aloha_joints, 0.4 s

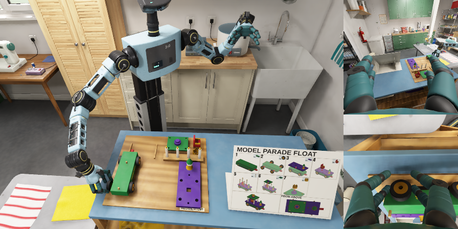R joints -1 62 1 63 84 -72 -167, 405 -570 32, 23 24 -94, -74 68 0, 39, tips 19 -28 131, 19 28 131, -19 30 131, -19 -30 131. L joints 11 45 47 117 -66 89 -120, 402 337 501, 60 -79 -17, -80 -59 -7, 112, tips 19 66 131, 19 -66 131, -19 -66 131, -19 66 131. Torso joints 840. Base. Camera 1043 -600 945, -62 43 -66, 60 80 -4
[0.198, 0.790, 0.821, 2.043, -1.157, 1.561, -2.090, 1.00, 0.019, 0.066, 0.131, 0.019, -0.066, 0.131, -0.019, -0.066, 0.131, -0.019, 0.066, 0.131, -0.014, 1.081, 0.010, 1.097, 1.471, -1.254, -2.922, 0.35, 0.019, -0.028, 0.131, 0.019, 0.028, 0.131, -0.019, 0.030, 0.131, -0.019, -0.030, 0.131, 0.840, 0.000, 0.000, 0.000]

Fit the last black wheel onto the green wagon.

[0.199, 0.790, 0.820, 2.042, -1.157, 1.561, -2.090, 1.00, 0.019, 0.066, 0.131, 0.019, -0.066, 0.131, -0.019, -0.066, 0.131, -0.019, 0.066, 0.131, 0.010, 1.071, -0.010, 1.111, 1.453, -1.252, -2.896, 0.35, 0.019, -0.028, 0.131, 0.019, 0.028, 0.131, -0.019, 0.002, 0.122, -0.019, -0.001, 0.122, 0.840, 0.000, 0.000, 0.000]
